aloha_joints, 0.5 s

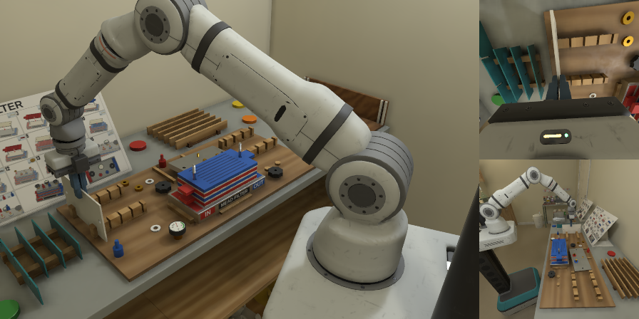R joints 5 55 76 0 49 18, 711 -61 118, 0 0 -100, -40 -92 0, 3. Torso joints 589. Base. Camera 55 580 703, 31 -81 -50, -93 -36 1
[0.093, 0.961, 1.328, -0.002, 0.850, 0.319, 0.03, 0.589, 0.000, 0.000, 0.000]

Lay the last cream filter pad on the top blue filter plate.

[0.093, 0.935, 1.331, -0.005, 0.875, 0.321, 0.00, 0.589, 0.000, 0.000, 0.000]
